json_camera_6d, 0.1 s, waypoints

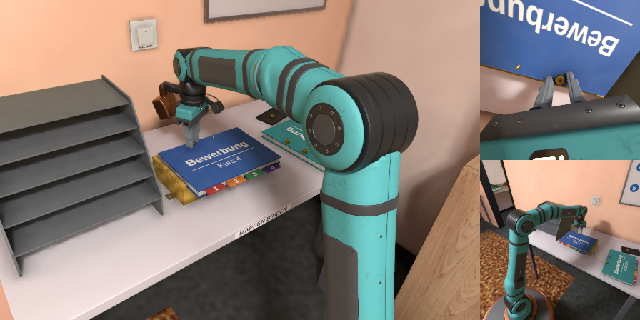R -137 -56 1047, -8 83 55, -34 50 -79, 26. Base. Camera 641, 8 -83 -56
{"arm": {"position": [-0.137, -0.056, 1.047], "rotation": [0.936, 0.252, -0.246, -0.343, 0.500, -0.795], "gripper": 0.026}, "base": [0.000, 0.000, 0.000]}

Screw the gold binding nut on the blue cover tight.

{"arm": {"position": [-0.137, -0.056, 1.047], "rotation": [0.955, 0.222, -0.195, -0.285, 0.511, -0.811], "gripper": 0.026}, "base": [0.001, 0.000, 0.000]}
